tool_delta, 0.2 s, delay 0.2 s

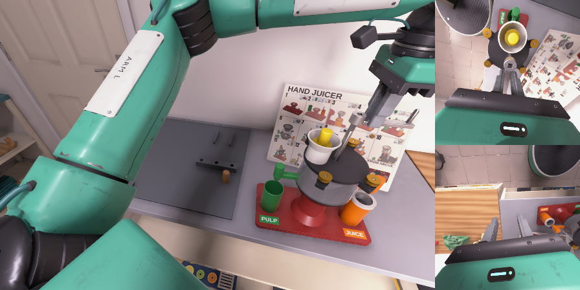R 603 204 81, 0 100 0, -99 0 11, 43. L 307 210 330, -1 100 1, 17 -1 99, 15. Base. Head 36 40. Camera 566, 0 64 76, 100 0 0

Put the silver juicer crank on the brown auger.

R500500500 L500500516500500500492 B500500500 E500500
